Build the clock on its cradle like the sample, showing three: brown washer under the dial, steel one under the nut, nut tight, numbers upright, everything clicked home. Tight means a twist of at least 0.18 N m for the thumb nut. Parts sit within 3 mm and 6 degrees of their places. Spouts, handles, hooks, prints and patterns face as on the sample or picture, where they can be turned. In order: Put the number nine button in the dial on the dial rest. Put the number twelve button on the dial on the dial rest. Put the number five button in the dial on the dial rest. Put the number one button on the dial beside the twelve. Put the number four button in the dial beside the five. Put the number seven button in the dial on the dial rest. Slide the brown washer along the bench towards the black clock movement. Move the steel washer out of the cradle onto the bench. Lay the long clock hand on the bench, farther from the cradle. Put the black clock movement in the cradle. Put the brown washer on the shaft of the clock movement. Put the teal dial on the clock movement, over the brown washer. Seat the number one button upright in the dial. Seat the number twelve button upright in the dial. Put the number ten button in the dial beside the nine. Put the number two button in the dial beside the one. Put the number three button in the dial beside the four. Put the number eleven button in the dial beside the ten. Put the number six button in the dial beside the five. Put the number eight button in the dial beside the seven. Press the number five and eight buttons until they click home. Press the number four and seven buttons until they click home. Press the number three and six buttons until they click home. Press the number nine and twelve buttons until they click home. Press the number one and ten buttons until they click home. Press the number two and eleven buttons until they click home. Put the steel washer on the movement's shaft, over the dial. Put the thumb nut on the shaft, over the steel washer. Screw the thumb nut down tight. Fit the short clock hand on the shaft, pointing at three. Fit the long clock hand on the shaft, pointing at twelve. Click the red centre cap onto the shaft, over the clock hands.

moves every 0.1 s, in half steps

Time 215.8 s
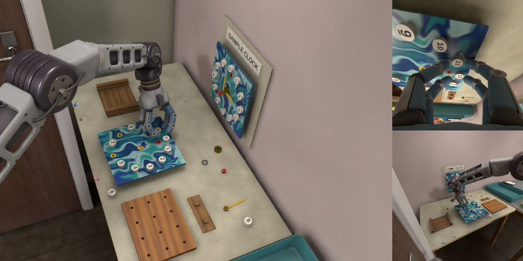C546 R493715454521592468581502558029t518477647i518523647m482520646r482480646e435623398

Rm500503501
Rr500498500
hold
Rr500499500
R500498500
R500490500504508499500
R496480501509518499500
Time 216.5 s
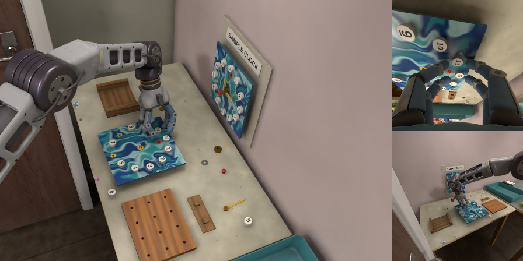C546 R493715454521593468582501557029t518478647i518523647m482523647r482477647e435622398

R479474500513536498500
R460476500517552499500
R444482499521566499500
R437486499523572501500
R433488499520576502500
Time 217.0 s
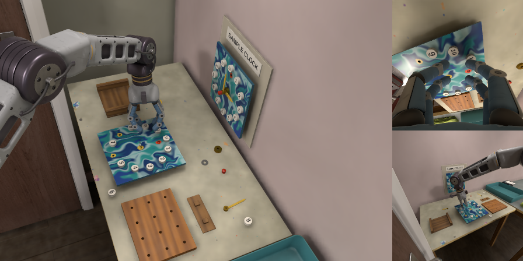C546 R481709454508597478599494508029t518478647i518523647m482523647r482477647e433613393

R435488500517576506500
R439492499513572506500
R448498500511566506500
R465508499507550504500
R479514500505532504500
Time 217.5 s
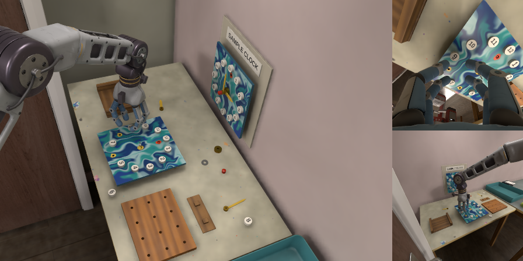C546 R468709454495599487591498458029t518478647i518523647m482523647r482477647e429605389

R492512499503514503500
hold
R500500500
hold
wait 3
R499506502
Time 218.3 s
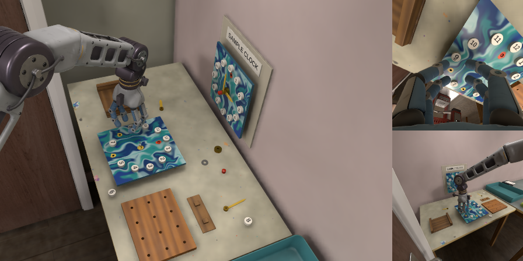C546 R467710454493599488588500452029t518478647i518523647m482523647r482477647e430605389

R499514504
R499522504
R499526504
R499526502
R499522502t500502500i500498500m500497500r500502500
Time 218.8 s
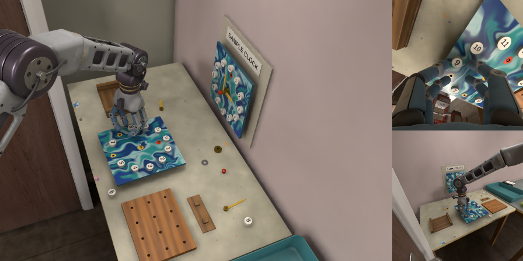C546 R467716455493599488588500452029t518478647i518523647m482523647r482477647e430607391

R500512500t500505500i500495500m500494500r500505500
Rt500505500
Rt500505500i500495500m500494500r500505500
Ri500495500m500494500r500505500
Rt500500499i500495500m500494500r500505500
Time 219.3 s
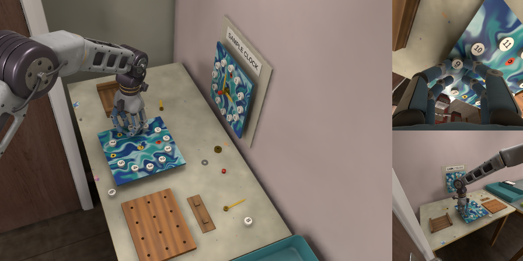C546 R467717455493599488588500452019t518482647i518518647m482515647r482483647e430608391

Ri500500499m500494500r500505500
Rm500494500r500505500
Ri500501500m500494500r500505500
Rt500499500m500494499r500505500
Ri500501500r500505500
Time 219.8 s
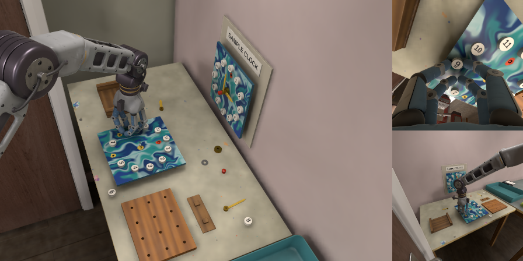C546 R467717455493599488588500452021t518481646i518518647m482507647r482491647e430608391

Rr500505500
Rt500503500i500495499m500495498r500504498
Rt500508498i500489497m500489495r500510495
Rt500512496i500483494m500483491r500516491
Ri500484494
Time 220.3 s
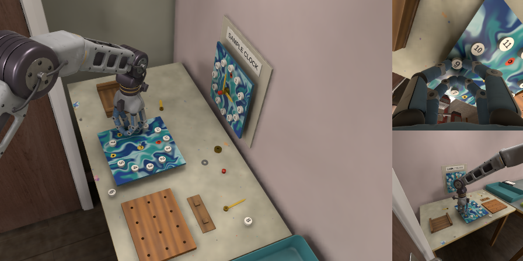C546 R467717455493599488588500452017t518483646i518516646m482504646r482494646e430608391

Rt500511496i500484494m500483492r500516492
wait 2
R499488497500496500500
R498474493502492501500
R499464491504490501500
R499468491504490501500
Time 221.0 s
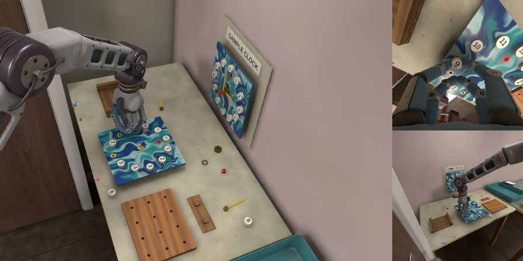C546 R467714454494599489589501455016t518483646i518515646m482504646r482493646e430605389

R499480496502492501500
hold
hold
hold
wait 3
R500502500500502500500
